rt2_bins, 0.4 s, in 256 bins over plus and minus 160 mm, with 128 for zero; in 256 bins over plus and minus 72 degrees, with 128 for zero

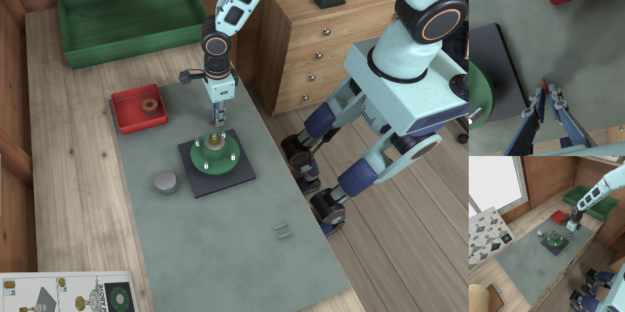R 474 -120 33, 0 0 -100, 0 -100 0, 10. Base. Camera 651 424 748, -21 -48 -85, -93 35 3

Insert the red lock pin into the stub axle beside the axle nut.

0 128 129 164 128 128 128 242 128 128 128
